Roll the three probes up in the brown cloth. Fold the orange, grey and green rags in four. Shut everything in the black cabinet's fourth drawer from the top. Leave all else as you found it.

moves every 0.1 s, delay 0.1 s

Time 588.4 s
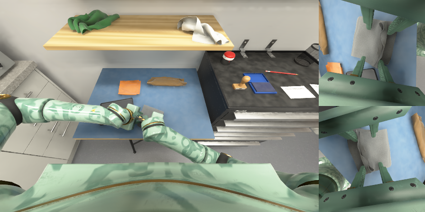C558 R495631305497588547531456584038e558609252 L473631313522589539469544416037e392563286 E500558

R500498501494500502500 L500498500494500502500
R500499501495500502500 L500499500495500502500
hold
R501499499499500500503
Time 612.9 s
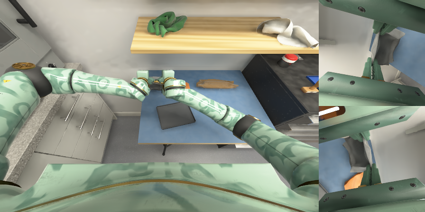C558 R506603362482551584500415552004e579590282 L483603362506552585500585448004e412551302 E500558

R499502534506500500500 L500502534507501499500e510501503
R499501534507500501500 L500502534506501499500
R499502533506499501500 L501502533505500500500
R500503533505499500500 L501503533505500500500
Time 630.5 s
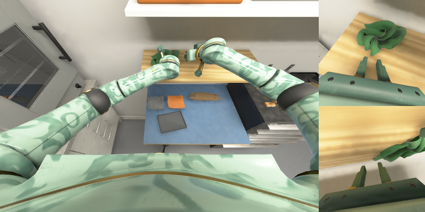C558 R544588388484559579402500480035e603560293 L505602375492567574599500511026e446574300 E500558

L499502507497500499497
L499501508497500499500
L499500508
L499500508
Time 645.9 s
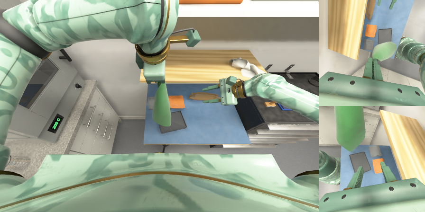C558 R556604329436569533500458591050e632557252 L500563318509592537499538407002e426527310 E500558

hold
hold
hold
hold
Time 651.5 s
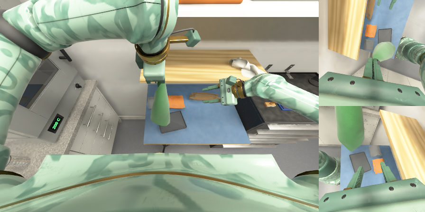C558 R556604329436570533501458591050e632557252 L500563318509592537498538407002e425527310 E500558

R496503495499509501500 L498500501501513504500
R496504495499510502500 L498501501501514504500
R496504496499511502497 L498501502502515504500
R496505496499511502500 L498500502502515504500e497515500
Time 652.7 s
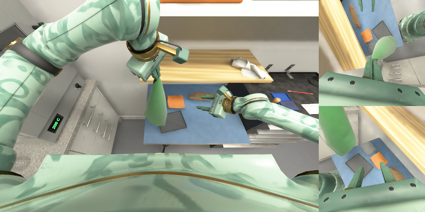C558 R552610323451567555543463583047e632562246 L498563320516592535440537429002e423540310 E500558

R493507493497501507500 L498501501503514503500
R493507493497499508500 L498501501503514503500
R494507493496499508500 L498501502503514504500
R494506493496499508500 L498500502503514504500
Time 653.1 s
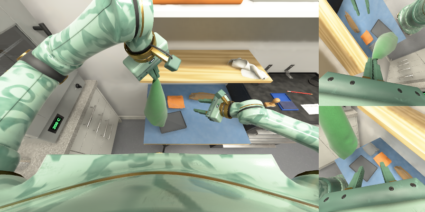C558 R549614321447565554549471582047e631565244 L497565321519592534424536445002e423546309 E500558

R493507493497499509500 L498501501503514504500
R493507493497499509500 L498500501503514503500e496506498
R493507493496499509500 L498500501503515503500
R493507494496498508500 L498501502503515503500
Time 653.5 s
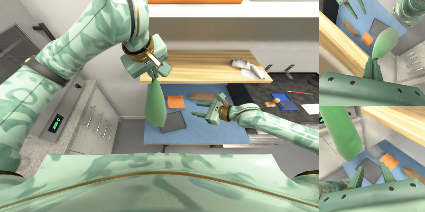C558 R546617318438560550551482584047e631565243 L496565322521592534413533464002e422549308 E500558

R493506494497498508500 L498501502503514504500
R492506494497499509500 L498500501503514504500e497503499
R493506494496499508500 L499500501503514503500e495500499
R493506494497499507500 L499500501503515503500
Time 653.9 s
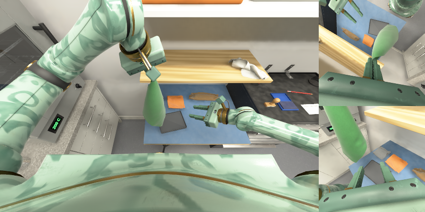C558 R543620315430555546551493586047e631565244 L495565322523592533406529485002e421552307 E500558

R494506495498500506500 L498500501503515504500
R493506495499500504500 L498500501504514504500
R493506495500500502500 L498501501504514504500
R493506495 L498501501504514504500e496501499
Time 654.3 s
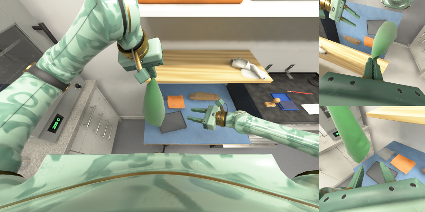C558 R540622313425550544550500586047e631565246 L495565323525591532403524507002e420554306 E500558

R494505496501501502500 L499500502504514504500
R494505496 L499499502504514503500
R493506496500501501500 L499500501504514503500
R493506496500501501500 L499501501504514504500
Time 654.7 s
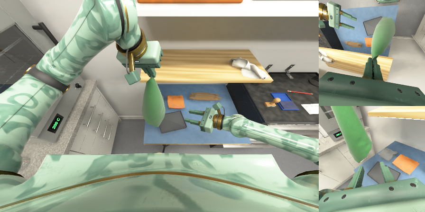C558 R538624312424548545551500586047e629569244 L494565324527591532406518529002e419555306 E500558

R493506496501501501500 L498500501504514504500
R493505497501501501500 L498500502504514504500e497499499
R493505497501501501500 L499500501504514504500
R493505497 L499500501504514504500
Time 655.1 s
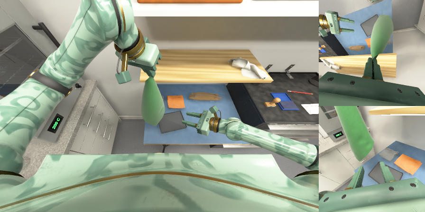C558 R534627310424546546552500585047e627574242 L493565325528591531413510548002e419557305 E500558

R493505497501500501500 L499500501504513503500
R494504497 L499500501503511503500
R496503498500501501500 L499500501502508502500
L500500500501504501500
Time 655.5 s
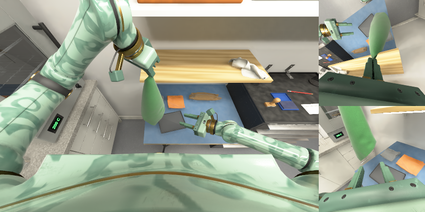C558 R532629309424545547552500585047e625577241 L493565325530590531424503564002e419559305 E500558

Le498497500
hold
hold
hold
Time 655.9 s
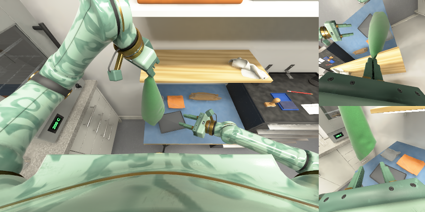C558 R531630309424544548553500585047e624578240 L493566325530590531426502567002e419559304 E500558

hold
hold
R499500501500499500500 L500500499501502501500
R498500504501498501497 L500500499502504502500
R496501507501497501500 L500499498502507503500
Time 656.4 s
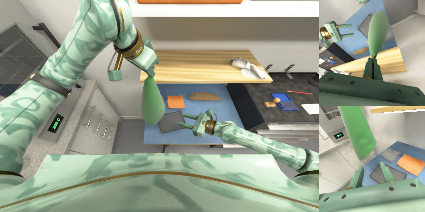C558 R531630310423544547552500585047e624578241 L493566325529590531427501568002e419559305 E500558

R497501509500497501500 L500499497502508503500
R495501509500497501500e502482537 L500500497503509503500
R498502509501497500500 L499500497503509504500
R499502509501497500500 L499499497503509504500
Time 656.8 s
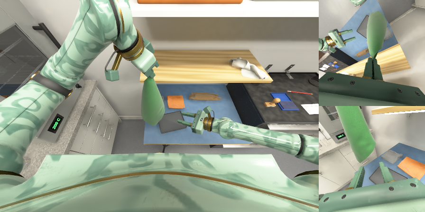C558 R529631313421542544549500587044e625573253 L493566324529591531436495577002e419559305 E500558

R499502508500497501500 L500499497503509503500
R498501507500496501500 L500500497503509503500
R497501507500496501500 L500500497503509504500e497493502
R496501507501496501500 L500500497502509504500e495489502
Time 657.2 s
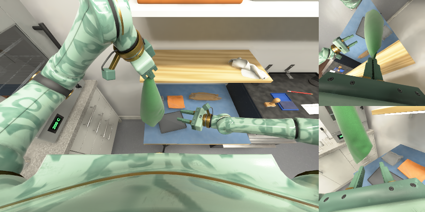C558 R529631317418541541545500589044e624565266 L493566323528591531447488584002e419559305 E500558

R497501507501497500497 L500499497502509503500
R496501507500497500500 L500499497503509503500
R497502506500497501500 L500500497503509503500
R496501506500497501500 L500500497503509504500
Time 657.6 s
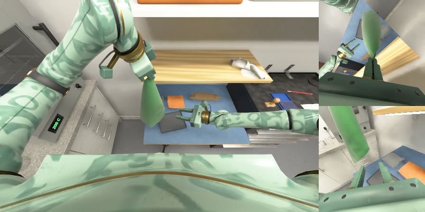C558 R527632320416539537541500591041e621562274 L493566322528591531459482590002e418556305 E500558

R496501506500496500500 L500500497503509504500
R496501506501496500500 L500499497502508504500e499495502
R496500506501497501500 L500499497502508503500e496492502
R497501505500498501500 L500500497502507502500
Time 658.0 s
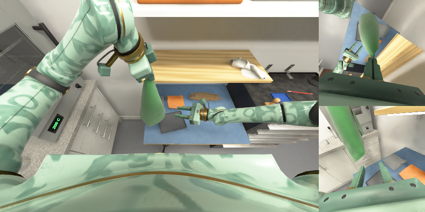C558 R526632323414538533536500593041e617560280 L493566321526592531472477593002e419555305 E500558

R497500503 L500500498502505502500
L499499499501503501500
hold
R500500500
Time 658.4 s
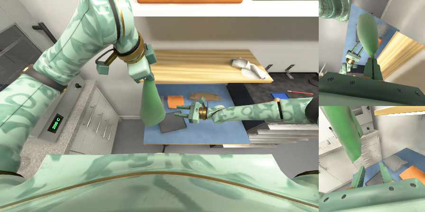C558 R525632324413538532535500594041e616559282 L493566320526591531479474594002e418554306 E500558

hold
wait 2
R499499503500497500497
R497499506501494500500
R494498510501492500495 L500500500
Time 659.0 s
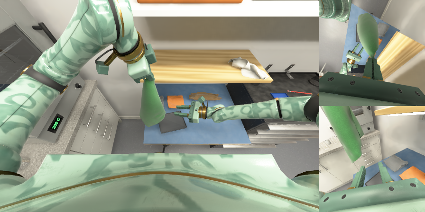C558 R524632326412537530532500595038e615559283 L493566320526591531479474594002e418554306 E500558

R492498511500490500492
R491498510500489500500e480492520
R489498507500490500500e483497514
R485498505500491500500e484501511
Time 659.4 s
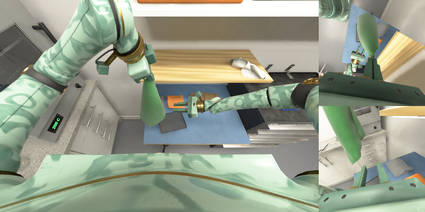C558 R521632329409537517518500598030e607555292 L493566320526591531479475594002e418554305 E500558

R483499503500493499497e486501509
R485499502500494500500e488503507
R488499501500496500500e491503505
Re496501502
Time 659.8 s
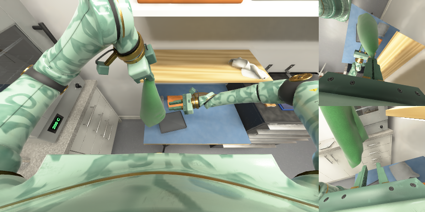C558 R515631331407537507508500600027e601555296 L493566320526591531479475594002e418554306 E500558

R498499499
hold
hold
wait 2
R499500500500500502500
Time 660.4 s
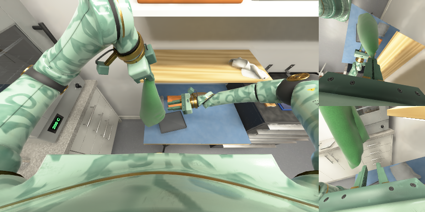C558 R514631331407537507507500600027e600556297 L493566320526591531479475594002e418554306 E500558

R498501501500500505500
R496501501501501508500
R495501502501501511500
R495501502501501512500
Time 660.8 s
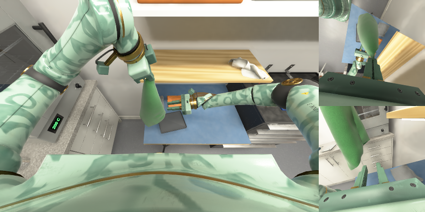C558 R512632332405529508508500600027e599559296 L493566320526591531479475594002e418554306 E500558

R494502502501501512500
R494501501501501512500
R493500501501502511497
R493498502501502511500
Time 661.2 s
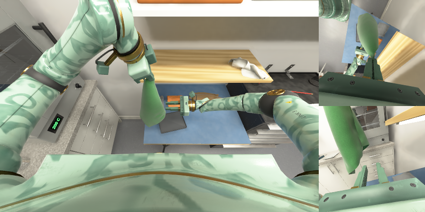C558 R510632333401512509509500600027e595569293 L493566320526591531479475594002e418554306 E500558

R493498502501502512500
R493498501502502512500
R492498501502502511500
R491497501501502511500
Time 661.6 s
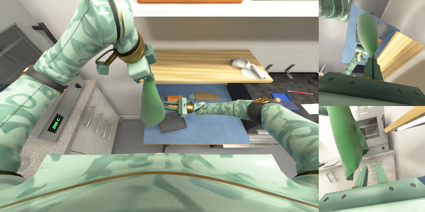C558 R507632333401495512512499599024e589577291 L493566320526591531479475594002e418554306 E500558

R490497501501502512500
R490497501502503512500
R490497500502502511500
R489497501501502511500
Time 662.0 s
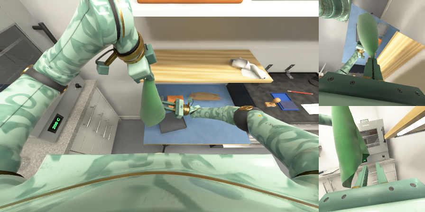C558 R503631334403478514515499599024e580585288 L493566320526591531479475594002e418554306 E500558

R489497501501502511500
R491498500501502509500
R493498500501502507500
hold
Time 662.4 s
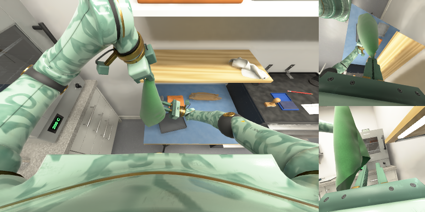C558 R499630334408465516517500599024e568591285 L493566320526591531479475594002e418554306 E500558

hold
hold
hold
hold
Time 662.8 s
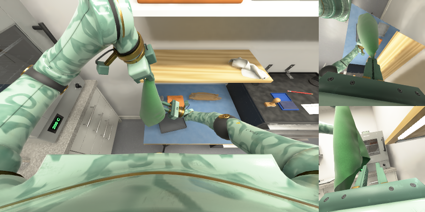C558 R499630334409463516518500598024e563592284 L493566320526591531479475594002e418554306 E500558

hold
R497499499
R495499499
R492499499
R489499499
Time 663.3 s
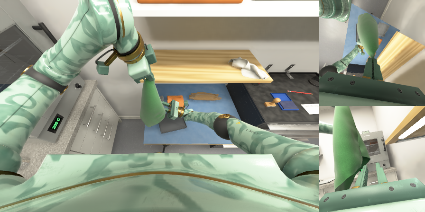C558 R498629334409463516518500598024e563592284 L493566320526591531479475594002e418554306 E500558

R489498499
R490498499
R491497499
R492497499
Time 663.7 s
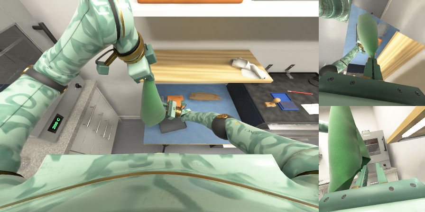C558 R493629334409463516518500598024e561592284 L493566320526591531479475594002e418554306 E500558

R493496499
R494496499
R496496499
R497496499
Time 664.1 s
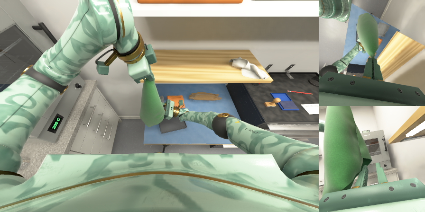C558 R490628334409463516518500598024e562592285 L493566320526591531479475594002e418554306 E500558

R498494500
R498492500
R498491500
R499491500
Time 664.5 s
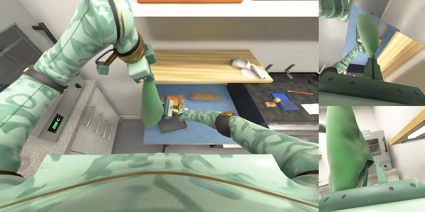C558 R489625334409463516518500598024e565591286 L493566320527591531479475594002e418554306 E500558

R500491500
R500492501
R500493503
R501493506
